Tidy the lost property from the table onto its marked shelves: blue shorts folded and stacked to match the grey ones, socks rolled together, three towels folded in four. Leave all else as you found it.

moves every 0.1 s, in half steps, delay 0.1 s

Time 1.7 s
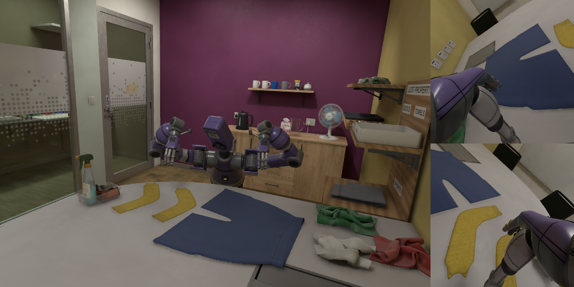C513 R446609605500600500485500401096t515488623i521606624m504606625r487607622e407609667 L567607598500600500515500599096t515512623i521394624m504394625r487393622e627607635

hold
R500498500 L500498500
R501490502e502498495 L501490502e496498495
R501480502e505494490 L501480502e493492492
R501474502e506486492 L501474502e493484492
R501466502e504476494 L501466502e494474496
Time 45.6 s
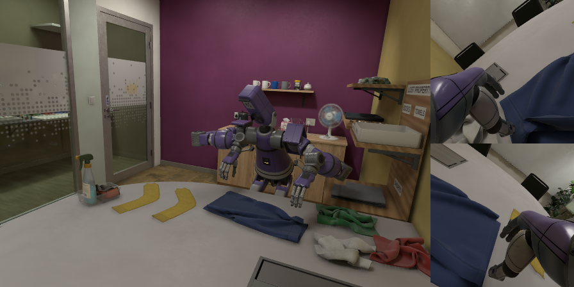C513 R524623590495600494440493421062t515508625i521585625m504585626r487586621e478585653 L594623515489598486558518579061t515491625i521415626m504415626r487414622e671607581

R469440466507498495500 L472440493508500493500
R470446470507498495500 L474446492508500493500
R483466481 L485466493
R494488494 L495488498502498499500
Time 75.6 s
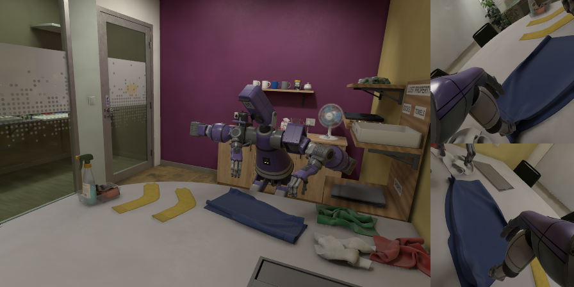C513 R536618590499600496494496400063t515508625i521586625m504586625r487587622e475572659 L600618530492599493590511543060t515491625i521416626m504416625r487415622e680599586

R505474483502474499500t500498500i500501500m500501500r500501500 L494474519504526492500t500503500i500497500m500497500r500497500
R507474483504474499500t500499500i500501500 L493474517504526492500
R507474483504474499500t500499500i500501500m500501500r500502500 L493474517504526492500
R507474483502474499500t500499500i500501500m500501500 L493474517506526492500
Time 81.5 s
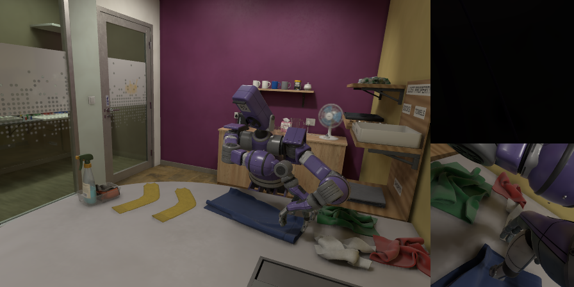C513 R602639514499600501583502444060t515509624i521584625m504585625r487585622e523587571 L586640492494600504583507444060t515491625i521415625m504415625r487414622e643607534

R496544495 L502538499
R499532496 L500528500
R499518498 L500516500
R500512500 L500512500
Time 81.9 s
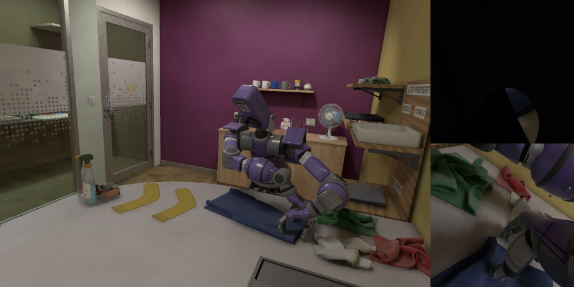C513 R601648513499600502583502444060t515509624i521584625m504585625r487585622e524593571 L586648492494600504583507444060t515491625i521415625m504415625r487414622e643610535

R500510500 L500512500
R500510500 L500512500
R500510500t500502500i500498500m500497500r500497500 L500510500t500498500i500502500m500502500r500502500
R498508501t500505500i500497500m500499500r500493500 L498506501t500497500m500501500r500506500
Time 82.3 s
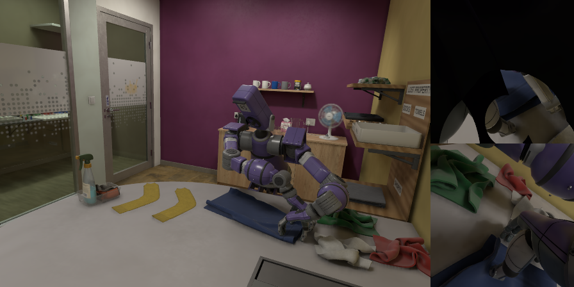C513 R601650513499600501583502444060t515509624i521584625m504585625r487585622e524594572 L586650492494600504583507444060t515491625i521415625m504415625r487414622e643611536

R497506503t500502500i500498500m500498500r500498500 L496506501t500488499i500506500m500504500r500506500
R497506503t501504500i500498500r500496500 L496506501t501475497i500513499m501507499
R496506501t501514499i500493499m500495499r500496500 L497506503t502471495i499516498m501509499r500504499
R494506502t501505500i500496500m500495500r500497500 L497504503t502473493i499519497m500512498r500507499
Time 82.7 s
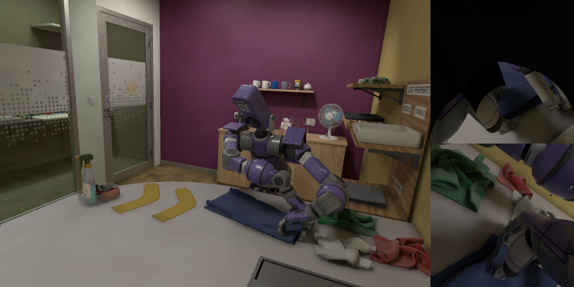C513 R601650513498600501583502444055t514511624i521582625m504583625r487581622e524595572 L586650492494600504583507444045t515481624i521421625m504419625r487420622e643611536

R494506502t501508500i500496500m500497500r500496500 L498504501t499512502i500499501m500501501r500503500
R496506501t502521496i500488498m500493499r500495500 L498504501t498520504m500499501
R496506501t503535490i499480496m500489498 L496504501t498523505i501493502m500500502r500502500
R496506501t504537487i499479495m500488497r500495500 Lt500507501i501495501r500502500
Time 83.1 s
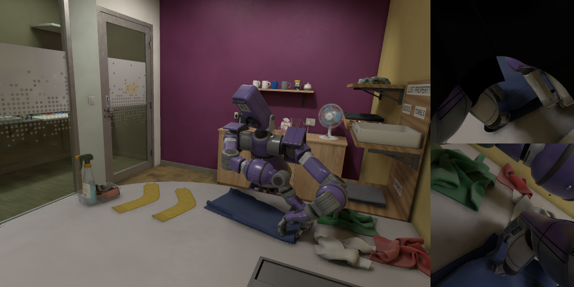C513 R600650514498600502583502444040t515520624i521574625m504577625r487576622e523595572 L585650493494600504583507444032t515474623i521429625m504426625r487424622e643612536

R496504501t503524491i500486497m500489498r500494500 L497506503t500499500i500501500r500503500
R497504503t501507498i500492498m500492499r500492500 L497506503t500495500i500503500m500501500r500506500
R497502503t500499502i500494500m500497501r500492500 L495506504t501487498i500508499m500502499r500507500
R495502504t500496503i500496500r500493500 Lt502477494i499513497m500505498
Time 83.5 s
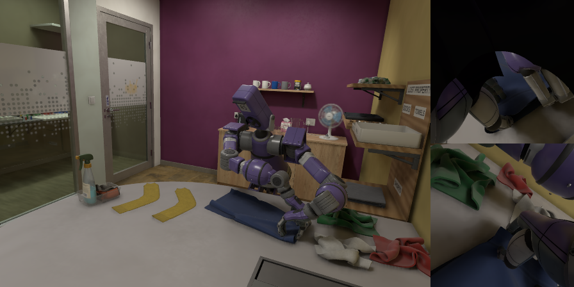C513 R599651514499600501583502444002t517545618i521561623m504564623r487568622e522595572 L584650493494600504583507444035t515479624i521428626m504428625r487428622e643612536

R494504502t500495503i500497500r500495500e494508502 L497506503t503468488i499519494m500509497r500504500
R494504502500500500500t499493503i500499500m500500501r500498500e492512503 L497504503t502474489i499518494m500509498r500504500
R494504502t499487505i500503502m500501502r500501499 L496504501t502481491i500514495m500508498r500504500
R492504503t499491503i500502501m500502501r500498499 L496506501t501486494m500506499r500503500
